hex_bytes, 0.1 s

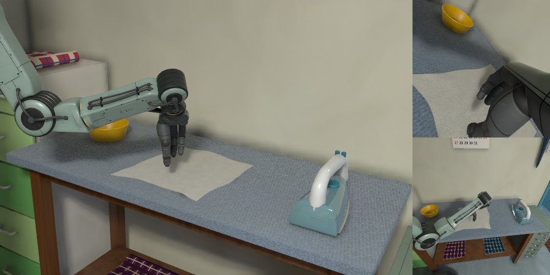R -98 492 1233, 0 100 0, -1 0 100, 49, tips 19 22 149, 27 90 150, 5 91 150, -16 92 146. Camera 560, 1 33 94, 100 -2 0

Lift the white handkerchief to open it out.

75A7098258057F77AA903800800800800800800800800800800800800
